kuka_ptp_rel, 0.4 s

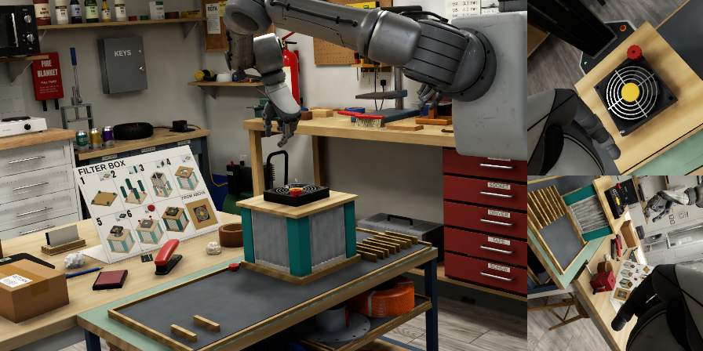R joints 19 68 6 94 104 -77 -87, 625 -522 341, 57 1 -82, 5 100 5, 25, tips 14 22 134, 16 80 135, 7 47 80, -11 43 71. L joints 105 44 -115 75 -46 64 35, 680 98 337, 53 -13 -84, 85 11 52, 17, tips 15 -27 134, 16 -74 135, 7 -47 81, -11 -43 71. Torso joints 801. Base. Camera -639 1319 617, 73 -65 -21, -67 -74 -7

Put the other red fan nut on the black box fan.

R: PTP_REL {A1 0.06, A2 0.01, A3 -0.03, A4 -0.02, A5 -0.01, A6 -0.02, A7 0.02}
R: GRIP(25.1)
L: PTP_REL {A1 -1.17, A2 1.16, A3 -2.14, A4 -2.60, A5 7.07, A6 -0.29, A7 8.47}
L: GRIP(16.8)
